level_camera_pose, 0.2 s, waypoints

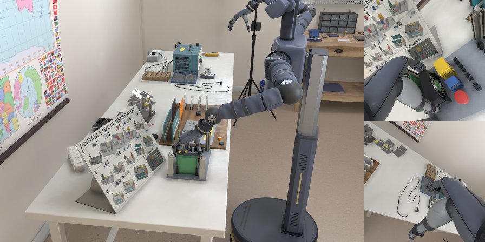R 360 468 2367, 0 100 0, -95 0 32, 96, tips 15 -12 123, 21 106 124, 4 106 125, -13 107 122, -28 104 102. L 26 817 1417, 0 100 -1, 99 0 -17, 88, tips 15 4 125, 23 -98 125, 7 -99 126, -10 -41 61, -22 -40 55. Base. Camera 909, 0 42 91, 100 0 0
R590617842500600500405500532096t500500500i500500500m500500500r500500500l500500500 L506704604500600499599500483088t500500500i500500500m500500500r500500500l500500500 B500500500

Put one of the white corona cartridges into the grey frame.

L506699604500600499599500483089t500501500r500500502l501500504
